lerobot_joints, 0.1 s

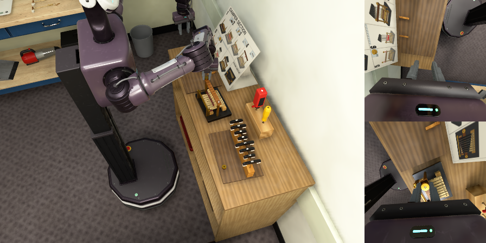R joints 104 -5 -120 75 -63 20 -81, 491 62 155, 0 0 -100, 96 -29 0, 20. L joints 130 61 -130 109 -81 16 -134, 447 335 260, 0 0 -100, -100 -6 0, 33. Torso joints 841. Base. Camera 149 -869 1229, 11 54 -83, 96 -26 -4
{"right_j1.pos": 103.6, "right_j2.pos": -5.5, "right_j3.pos": -119.9, "right_j4.pos": 75.3, "right_j5.pos": -62.5, "right_j6.pos": 20.4, "right_j7.pos": -81.1, "right_grip.pos": 18, "left_j1.pos": 130.2, "left_j2.pos": 61.4, "left_j3.pos": -130.2, "left_j4.pos": 108.7, "left_j5.pos": -80.6, "left_j6.pos": 15.7, "left_j7.pos": -134.4, "left_grip.pos": 30, "t1.pos": 840.7, "forward.pos": 0.0, "left.pos": 0.0, "turn_left.pos": 0.0}

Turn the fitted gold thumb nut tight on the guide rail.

{"right_j1.pos": 100.2, "right_j2.pos": -4.1, "right_j3.pos": -115.2, "right_j4.pos": 73.7, "right_j5.pos": -67.6, "right_j6.pos": 16.6, "right_j7.pos": -59.5, "right_grip.pos": 10, "left_j1.pos": 130.2, "left_j2.pos": 61.4, "left_j3.pos": -130.2, "left_j4.pos": 108.7, "left_j5.pos": -80.6, "left_j6.pos": 15.7, "left_j7.pos": -134.4, "left_grip.pos": 30, "t1.pos": 840.7, "forward.pos": -0.1, "left.pos": 0.0, "turn_left.pos": 0.0}
